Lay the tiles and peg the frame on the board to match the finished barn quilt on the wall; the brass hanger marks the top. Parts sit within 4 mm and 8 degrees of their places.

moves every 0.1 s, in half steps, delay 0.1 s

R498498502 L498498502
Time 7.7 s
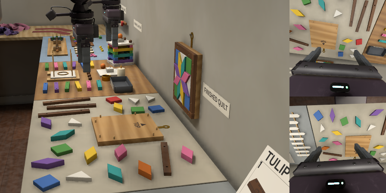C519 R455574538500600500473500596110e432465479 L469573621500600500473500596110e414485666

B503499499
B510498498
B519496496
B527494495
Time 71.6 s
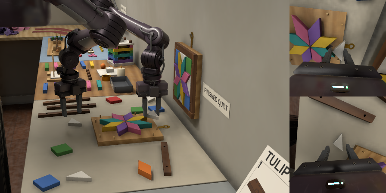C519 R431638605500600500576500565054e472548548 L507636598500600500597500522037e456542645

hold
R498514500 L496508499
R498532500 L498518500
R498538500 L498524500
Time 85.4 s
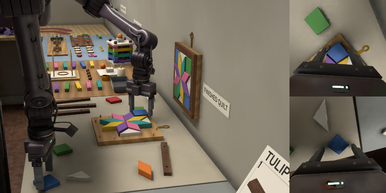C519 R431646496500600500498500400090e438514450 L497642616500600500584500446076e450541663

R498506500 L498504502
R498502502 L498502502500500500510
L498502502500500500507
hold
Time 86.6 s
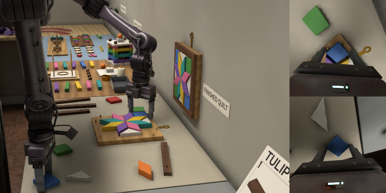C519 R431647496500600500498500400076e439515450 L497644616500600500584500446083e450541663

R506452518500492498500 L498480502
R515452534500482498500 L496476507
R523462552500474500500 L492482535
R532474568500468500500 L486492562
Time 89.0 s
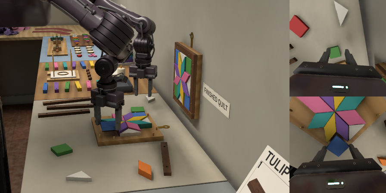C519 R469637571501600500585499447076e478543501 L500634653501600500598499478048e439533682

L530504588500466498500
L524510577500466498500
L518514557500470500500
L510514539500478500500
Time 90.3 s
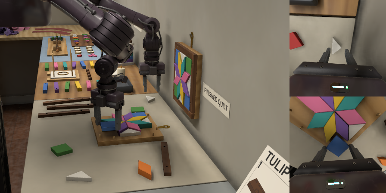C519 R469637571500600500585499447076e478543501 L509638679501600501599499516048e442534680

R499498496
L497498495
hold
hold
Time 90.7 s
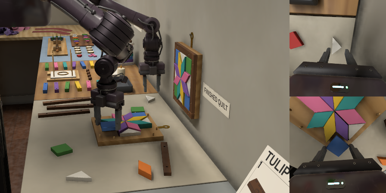C519 R469637570501600500585499447076e478543501 L509638678501600501599499516048e442534680

hold
R498512498 L497514497500500502506
R497524495 L497526497
R498526498502498500500 L497520495500502502500
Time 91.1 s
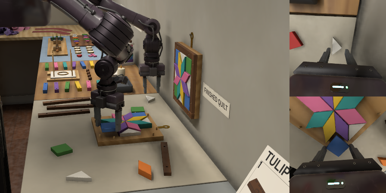C519 R469639570500600499585499447076e478543501 L509641678500600500599500516048e443535678

R498524498 L497504497
R497518497
R496510499 L496498499
R498504500 L496514499
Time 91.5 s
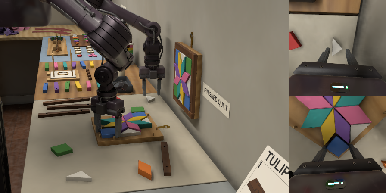C519 R469643570500600500585500448076e477545501 L509642678500600500599500515054e444536676

R500502500500500500510 L496528499
R500502498500500500507 L498524498
L498512498500500500478
R498502498 L497504497
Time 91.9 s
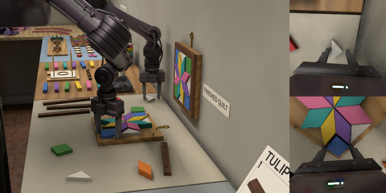C519 R469644570500600500585500448081e477545501 L509647678500600500599500515054e446538672

L497502497
hold
R498498500
hold
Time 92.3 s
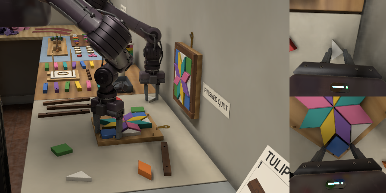C519 R469644570500600500585500448083e477545501 L509648678500600500599500515037e446538671

hold
R498494500
R498486500
R500478498 L494492499
R502476492 L494484499
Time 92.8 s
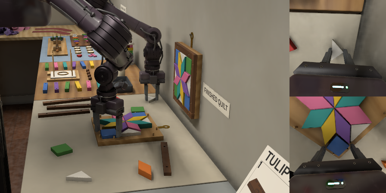C519 R469642570500600500585500448083e477545501 L509648678500600500599500515037e446538671

R505482466 L497470497
R510492437 L497456497
R511500423 L492448488500510500500
R512506427 L489450477500520500500
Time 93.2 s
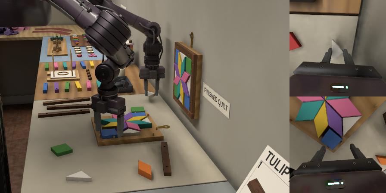C519 R471639561500600500585500448083e476541494 L509641678500600500599500514037e444536676

R508514457 L483460467500528500500
R503520488 L476474460500532500500
R506516510 L473488453500534500500e493488513
R510506521 L472496451500534500500
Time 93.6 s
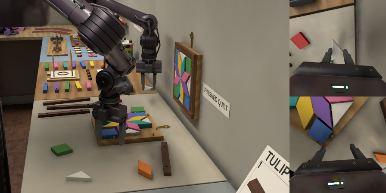C519 R473643554500600500585500448083e474539487 L504634669500600500599500489037e439531684

R509500516 L472498449500534500500
R505496507 L471500445500534500500
R498486498 L469498444500534500500
R493476492 L469498446500534500500
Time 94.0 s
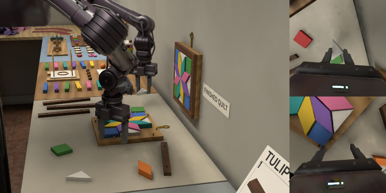C519 R474643557500600500585500448083e475540489 L499634659500600500594500466037e438531685

R493478492 L471498446500534502500
R497484495500502500471 L471500446500536502500
R496476489500510500500 L473498447500536500500
R491466477500520500500 L473498447500534500500
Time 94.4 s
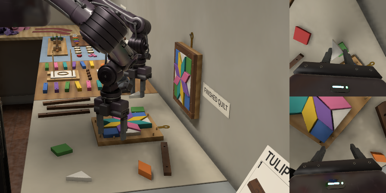C519 R473638555500600500584500446083e475538487 L493634647500600500582500442037e438532685

R483476464500528500500 L471498445500534500500
R480492453500532500500 L471498445498534500500
R475500445500532500500 L471500446500534500500
R474500441500532500500 L471500446500534500500
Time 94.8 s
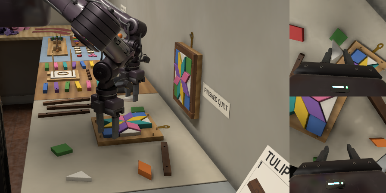C519 R469634545500600500569500427054e469534476 L486634634500600500561500421037e440533682

R475500439500534500500 L473498447500534500500
R475500439500534500500 L472498449500534500500
R475500439500534500500 L474500451500534500500
R475500439500534500500 L477502458500532500500
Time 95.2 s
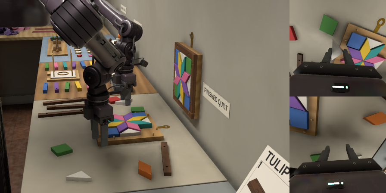C519 R464634532500600500547500412054e460529465 L480634622500600501538500408037e443534678

R473500439500534500500 L482506469498528500500
R475498439500534500500 L486512479498522500500
R474498441500534500500 L492512490500512500500
R474500441500534500500 L496506499
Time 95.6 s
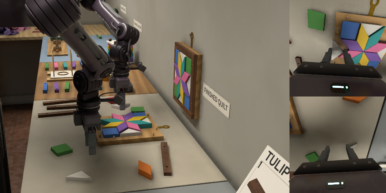C519 R460634520500600500526500403054e452523458 L478636617500600500523500403037e444535676

R475506445500532500500 L498500502
R478512452500532500500
R483514464500528500500
R489514475500522500500
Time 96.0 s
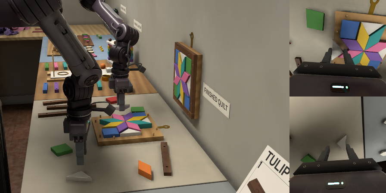C519 R455636508500600500501500400054e444515452 L477637617500600500523500403037e445536676

R492510488
R497506495498504500500
hold
hold
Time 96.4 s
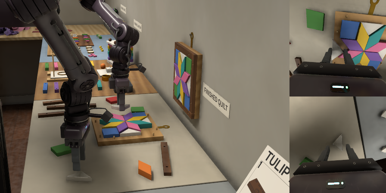C519 R454638505500600500493500400054e443515452 L478637617500600500523500403037e445535676

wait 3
R497498503 L497500503
R497498505
hold
hold
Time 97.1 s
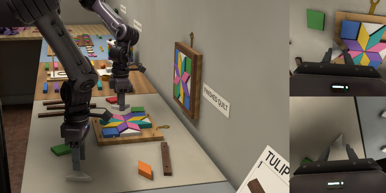C519 R454638506500600500493500400054e443515452 L478637617500600500523500403037e444535676

hold
R498516500 L498510502
R498532500 L496522501
R498538502 L496526501
R498536502 L498524502
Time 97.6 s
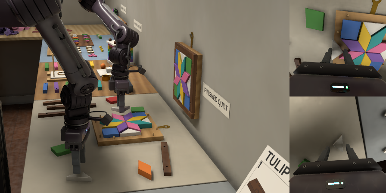C519 R454642506500600500493500400054e444517453 L477639617500600500523500403037e444537675

R498524502 L498518502
R498512502500498498478 L498510502
R498506500 L498504502
R498502502500500500500 L498502500500502500510
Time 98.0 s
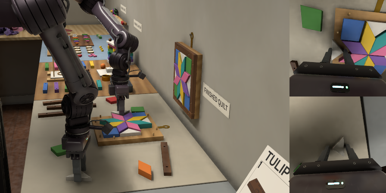C519 R454648506500600500494500400054e446521454 L477644617500600500523500403037e444538674

R498500502 L498502500500502500507
hold
L498500502
hold
